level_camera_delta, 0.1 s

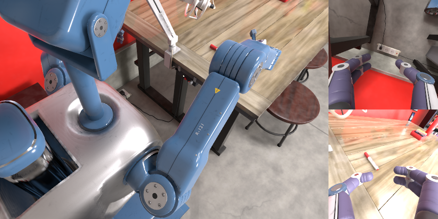R 374 593 767, 5 50 86, 95 -30 11, 40, tips 0 -29 130, 12 28 130, -12 28 130. L -257 808 1040, 6 99 11, -51 12 -85, 55, tips 0 36 146, 12 -35 147, -12 -35 147. Camera 1491, 3 81 58, 100 -3 0

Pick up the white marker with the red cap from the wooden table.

R494506531504504503506t500497499i500503501m500503501 L483529524513506512501t500501500i500499500m500499500
